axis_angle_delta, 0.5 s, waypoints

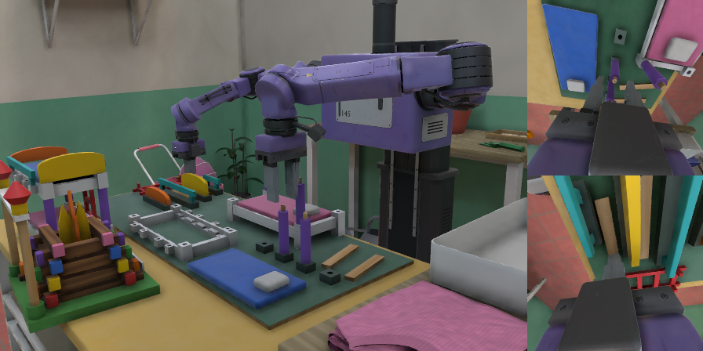R 416 -459 47, 0 0 -100, 100 3 0, 0. L 540 157 154, 0 0 -100, -100 -2 0, 39. Base. Camera 1152 918 440, -58 -78 -25, -80 60 -3

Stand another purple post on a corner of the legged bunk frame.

right position: 0.0 0.0 0.0; rotation: 0.25 -0.44 -0.86 0.2
left position: 0.1 0.1 -6.6; rotation: -0.65 0.76 0.00 0.5
base: 0.0 0.0 0.0
